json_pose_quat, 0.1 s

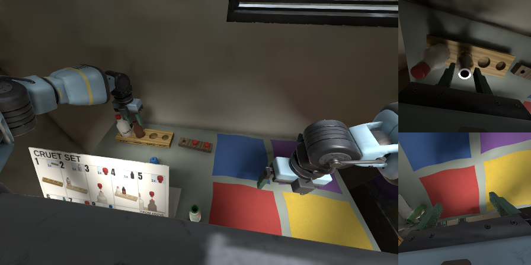R 330 -204 983, 0 0 -100, 0 -100 0, 110. L 593 386 922, -1 -1 -100, 0 -100 1, 44. Base. Head 8 48. Camera 132 11 1407, 66 9 -74, 14 -99 0
{"right": {"position": [0.330, -0.204, 0.983], "rotation": [0.000, -1.000, 0.000, -0.002], "gripper": 0.110}, "left": {"position": [0.593, 0.386, 0.922], "rotation": [0.005, 1.000, -0.002, -0.003], "gripper": 0.044}, "base": [0.000, 0.000, 0.000], "head": [0.139, 0.836]}

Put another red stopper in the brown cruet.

{"left": {"position": [0.593, 0.386, 0.942], "rotation": [0.009, 1.000, -0.002, -0.002]}}
